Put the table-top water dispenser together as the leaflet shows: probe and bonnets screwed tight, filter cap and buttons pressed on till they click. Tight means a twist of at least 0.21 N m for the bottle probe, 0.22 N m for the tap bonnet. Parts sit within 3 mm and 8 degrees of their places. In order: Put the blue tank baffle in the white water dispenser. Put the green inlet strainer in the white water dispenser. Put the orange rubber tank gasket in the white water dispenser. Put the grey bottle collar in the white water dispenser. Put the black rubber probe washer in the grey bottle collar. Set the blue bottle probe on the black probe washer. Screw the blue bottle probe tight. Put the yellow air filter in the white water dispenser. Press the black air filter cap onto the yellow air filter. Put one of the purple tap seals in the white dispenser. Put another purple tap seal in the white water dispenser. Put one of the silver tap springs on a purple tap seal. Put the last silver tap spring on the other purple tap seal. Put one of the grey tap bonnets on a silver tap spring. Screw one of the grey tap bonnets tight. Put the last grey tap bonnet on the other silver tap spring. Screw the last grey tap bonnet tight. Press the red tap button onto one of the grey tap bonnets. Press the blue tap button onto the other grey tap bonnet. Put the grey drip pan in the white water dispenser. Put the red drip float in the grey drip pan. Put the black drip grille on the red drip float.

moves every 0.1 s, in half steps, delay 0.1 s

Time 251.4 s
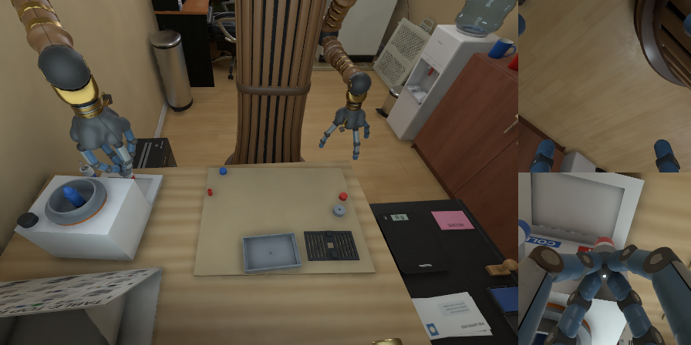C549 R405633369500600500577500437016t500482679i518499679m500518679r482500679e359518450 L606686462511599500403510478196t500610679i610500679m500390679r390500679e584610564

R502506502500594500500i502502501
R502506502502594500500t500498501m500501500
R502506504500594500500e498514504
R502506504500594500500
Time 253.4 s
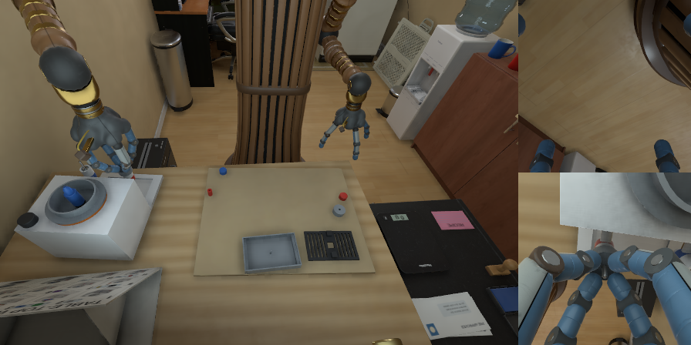C549 R405634369499600500421500561017t500482679i518501679m500518679r482500679e358530454 L606686462511599500403510478196t500610679i610500679m500390679r390500679e584610564

R502498504i503499501
R502488502500498498500m498502501
R502488502500466500500
R502492502500428500500i499500500m501500500r500501500e500482496
R502496502500412500500i498500499e500480496
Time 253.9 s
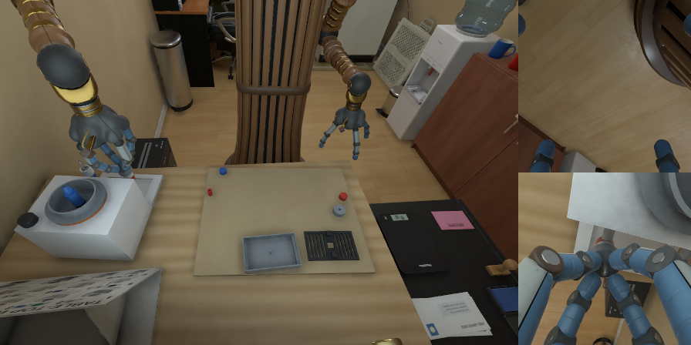C549 R405632369500600500411500545018t500481679i520500680m498519680r482499679e357529455 L606686462511599500403510478196t500610679i610500679m500390679r390500679e584610564

R502496502500408500500
R502498502500408500500e500488498
R502500502500408500500
R502498502500408500500e502486494
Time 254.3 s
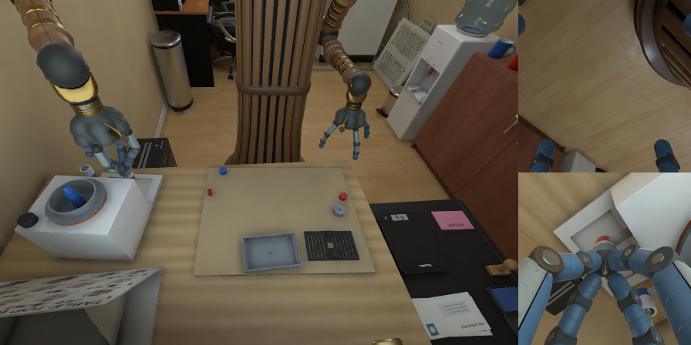C549 R405632369500600500403500476018t500482679i519500679m500519679r482500679e358525454 L606686462511599500403510478196t500610679i610500679m500390679r390500679e584610564

R504496502500408500500
R502496502500410500500e502486494
R502498502500410500500
R502498502500408500500
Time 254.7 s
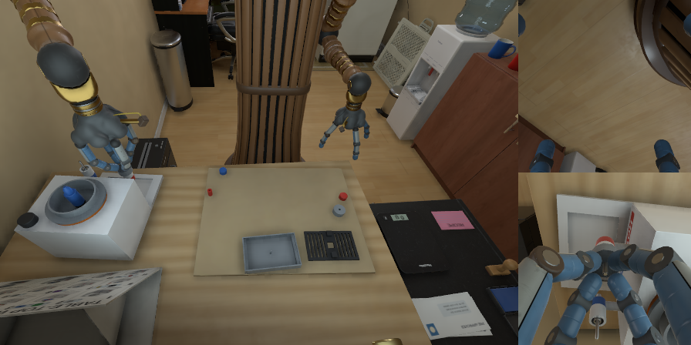C549 R405632369500600500442500418018t500482679i519500679m500519679r482500679e358522453 L606686462511599500403510478196t500610679i610500679m500390679r390500679e584609564

R502500502500408500500e502490494
R500498502500408500500 Le500504500
R502496502500408500500
R504498502500410500500e502494496
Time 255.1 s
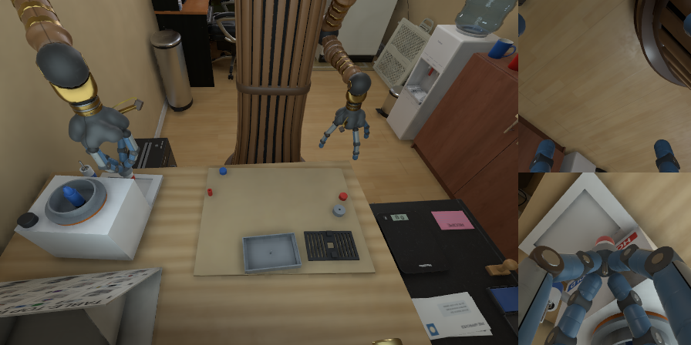C549 R405632369500600500510500401018t500482679i519500679m500519679r482500679e358520452 L606686462511599500403510478196t500610679i610500679m500390679r390500679e584609564

R502496502500410500500
R502498502500408502500e502492494
R500498502500408502500
R502498502500408500500e502492496
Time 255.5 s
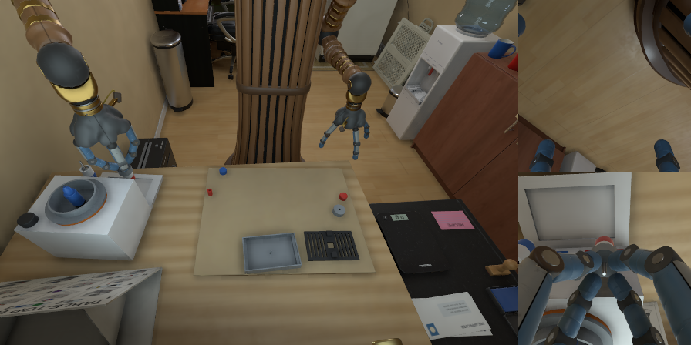C549 R405632369500600500573500431018t500482679i519500679m500519679r482500679e359518451 L606686462511599500403510478196t500610679i610500679m500390679r390500679e584610564

R502498502500408500500
R502498502500408500500e502492496
R502498502500410500500
R504498502500410500500e502492494
